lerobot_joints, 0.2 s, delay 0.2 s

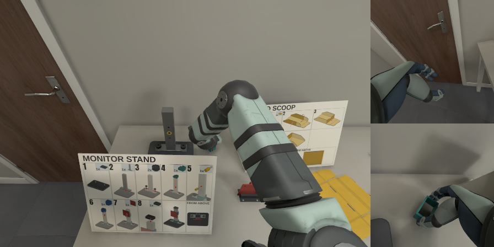R joints 109 12 11 94 44 15 76, 543 -349 31, 33 5 -94, 16 -99 0, 48, tips 13 4 105, 20 65 105, 6 65 105, -8 35 47. L joints 159 45 -21 109 -10 -5 -22, 505 394 213, 15 -40 -91, -96 -27 -4, 34, tips 13 -16 104, 20 -62 105, 5 -62 106, -8 -34 55. Torso joints 737. Base. Head -24 46. Camera 128 -32 692, 63 -29 -72, -41 -91 0
{"right_j1.pos": 108.6, "right_j2.pos": 11.7, "right_j3.pos": 11.3, "right_j4.pos": 93.7, "right_j5.pos": 43.9, "right_j6.pos": 15.2, "right_j7.pos": 76.0, "right_grip.pos": 59, "right_thumb_x.pos": 12.7, "right_thumb_y.pos": 4.5, "right_thumb_z.pos": 104.8, "right_index_x.pos": 19.9, "right_index_y.pos": 64.7, "right_index_z.pos": 105.1, "right_middle_x.pos": 5.6, "right_middle_y.pos": 65.0, "right_middle_z.pos": 104.7, "right_ring_x.pos": -8.1, "right_ring_y.pos": 34.7, "right_ring_z.pos": 47.4, "left_j1.pos": 159.2, "left_j2.pos": 45.1, "left_j3.pos": -21.5, "left_j4.pos": 108.7, "left_j5.pos": -9.6, "left_j6.pos": -5.0, "left_j7.pos": -21.6, "left_grip.pos": 42, "left_thumb_x.pos": 12.7, "left_thumb_y.pos": -15.7, "left_thumb_z.pos": 104.3, "left_index_x.pos": 20.3, "left_index_y.pos": -62.2, "left_index_z.pos": 105.4, "left_middle_x.pos": 4.9, "left_middle_y.pos": -62.3, "left_middle_z.pos": 105.6, "left_ring_x.pos": -8.3, "left_ring_y.pos": -33.9, "left_ring_z.pos": 55.4, "t1.pos": 737.0, "forward.pos": 0.0, "left.pos": 0.0, "turn_left.pos": 0.0, "pan.pos": -24.2, "tilt.pos": 45.7}

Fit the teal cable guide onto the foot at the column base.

{"right_j1.pos": 111.9, "right_j2.pos": 14.7, "right_j3.pos": 5.6, "right_j4.pos": 100.8, "right_j5.pos": 29.3, "right_j6.pos": 26.6, "right_j7.pos": 59.2, "right_grip.pos": 41, "right_thumb_x.pos": 13.6, "right_thumb_y.pos": 27.4, "right_thumb_z.pos": 102.4, "right_index_x.pos": 18.9, "right_index_y.pos": 53.6, "right_index_z.pos": 103.3, "right_middle_x.pos": 5.3, "right_middle_y.pos": 54.2, "right_middle_z.pos": 101.9, "right_ring_x.pos": -8.6, "right_ring_y.pos": 35.2, "right_ring_z.pos": 46.8, "left_j1.pos": 159.2, "left_j2.pos": 45.1, "left_j3.pos": -21.4, "left_j4.pos": 108.7, "left_j5.pos": -9.6, "left_j6.pos": -4.9, "left_j7.pos": -21.6, "left_grip.pos": 42, "left_thumb_x.pos": 12.8, "left_thumb_y.pos": -15.3, "left_thumb_z.pos": 104.4, "left_index_x.pos": 20.3, "left_index_y.pos": -61.9, "left_index_z.pos": 105.3, "left_middle_x.pos": 4.9, "left_middle_y.pos": -62.2, "left_middle_z.pos": 105.6, "left_ring_x.pos": -8.2, "left_ring_y.pos": -34.0, "left_ring_z.pos": 55.4, "t1.pos": 737.0, "forward.pos": 0.0, "left.pos": 0.0, "turn_left.pos": 0.0, "pan.pos": -24.1, "tilt.pos": 45.7}
